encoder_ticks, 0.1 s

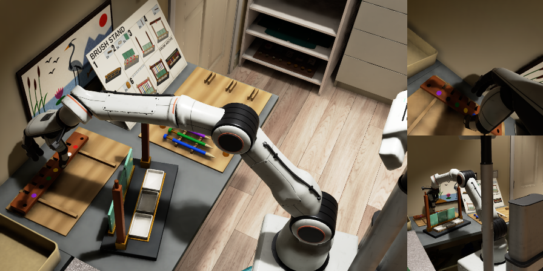R joints 1 38 65 -19 47 -2, 850 -10 988, -1 0 -100, 99 -14 -1, 66, tips 21 23 176, 34 110 178, 9 110 178, -14 57 94, -30 55 85. Torso joints 461. Base. Camera 221 838 2159, 13 -67 -73, -96 -26 7
2061,2478,2791,1836,2588,2024,66,21,23,176,34,110,178,9,110,178,-14,57,94,-30,55,85,461,0,0,2048

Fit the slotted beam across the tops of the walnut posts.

2063,2479,2792,1837,2586,2024,66,21,22,176,34,110,178,9,110,178,-14,57,94,-30,55,85,461,0,0,2048
